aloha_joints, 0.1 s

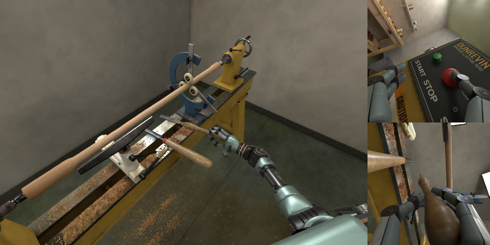R joints 5 25 65 -51 48 72, 601 -307 1027, 81 58 -5, 7 -3 100, 12, tips 0 -15 143, 12 13 145, -12 15 145. L joints -48 29 92 -78 -97 -68, 112 624 1054, 13 95 28, 37 -31 88, 89, tips 0 53 145, 12 -53 147, -12 -53 147. Torso joints 896. Base. Head -17 46. Camera 126 -26 1659, 67 -20 -72, -29 -96 0
[-0.830, 0.503, 1.601, -1.358, -1.696, -1.192, 0.71, 0.000, 0.053, 0.145, 0.012, -0.053, 0.147, -0.012, -0.053, 0.147, 0.091, 0.436, 1.132, -0.892, 0.831, 1.260, 0.10, 0.000, -0.015, 0.143, 0.012, 0.013, 0.145, -0.012, 0.015, 0.145, 0.896, 0.000, 0.000, 0.000, -0.299, 0.801]

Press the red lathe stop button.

[-0.891, 0.475, 1.641, -1.376, -1.710, -1.183, 0.72, 0.000, 0.055, 0.145, 0.012, -0.053, 0.147, -0.012, -0.054, 0.146, 0.091, 0.434, 1.122, -0.864, 0.843, 1.235, 0.00, 0.000, 0.004, 0.134, 0.012, -0.002, 0.138, -0.012, -0.004, 0.135, 0.896, 0.000, 0.000, -0.001, -0.299, 0.800]
